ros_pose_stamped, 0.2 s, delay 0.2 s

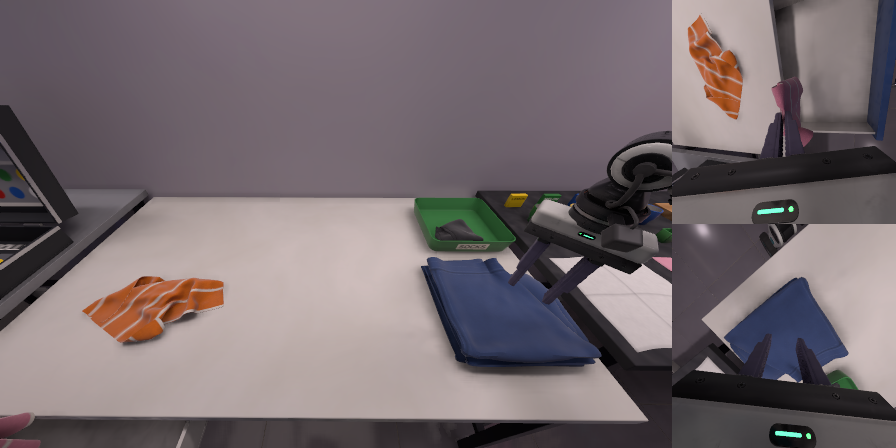R 411 -382 1002, 0 0 -100, 71 71 0, 46. L 192 594 986, 31 0 -95, -95 0 -31, 5. Base. Head 0 40. Camera 155 0 1376, 77 0 -64, 0 -100 0
right_pose: {position: {x: 0.4107, y: -0.3819, z: 1.0017}, orientation: {x: -0.384, y: -0.923, z: 0.000, w: 0.001}}
right_gripper: {position: 0.0459}
left_pose: {position: {x: 0.1916, y: 0.5938, z: 0.9859}, orientation: {x: -0.697, y: 0.699, z: -0.113, w: 0.110}}
left_gripper: {position: 0.0050}
base: {forward: 0.0000, left: 0.0000, turn_left: 0.000}
head: {pan: 0.000, tilt: 0.699}

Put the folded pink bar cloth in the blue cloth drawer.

right_pose: {position: {x: 0.4106, y: -0.3821, z: 1.0017}, orientation: {x: -0.385, y: -0.923, z: -0.001, w: 0.000}}
left_pose: {position: {x: 0.1758, y: 0.6124, z: 0.9621}, orientation: {x: -0.696, y: 0.696, z: -0.122, w: 0.124}}
left_gripper: {position: 0.0044}
base: {forward: -0.0002, left: 0.0000, turn_left: 0.000}
